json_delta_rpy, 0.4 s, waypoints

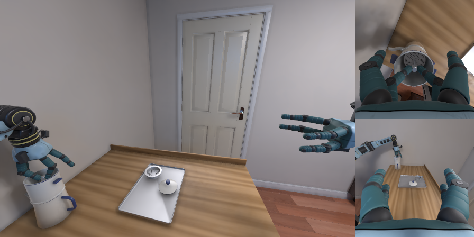R 498 -323 362, 29 95 -7, 95 -28 11, 112, tips 19 -66 131, 19 66 131, -19 66 131, -19 -66 131. L 506 495 186, 18 6 -98, 34 -94 0, 112, tips 19 71 130, 19 -65 131, -19 -13 132, -19 12 132. Base. Head 2 17. Camera 147 4 501, 96 4 -29, 4 -100 0

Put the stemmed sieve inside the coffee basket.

{"right": {"position": {"x": 0.0, "y": -0.6, "z": -0.2}, "rotation": {"roll": 0.0, "pitch": -0.1, "yaw": 0.0}}, "left": {"position": {"x": 0.0, "y": 0.3, "z": -14.6}, "rotation": {"roll": 0.0, "pitch": -0.1, "yaw": -0.8}, "index": {"index_x": 0.0, "index_y": -0.2, "index_z": 0.0}, "middle": {"middle_x": 0.0, "middle_y": 13.7, "middle_z": -5.8}, "ring": {"ring_x": 0.0, "ring_y": -13.7, "ring_z": -5.8}}, "base": {"forward": 0.8, "left": -0.2, "turn_left": 0.0}}
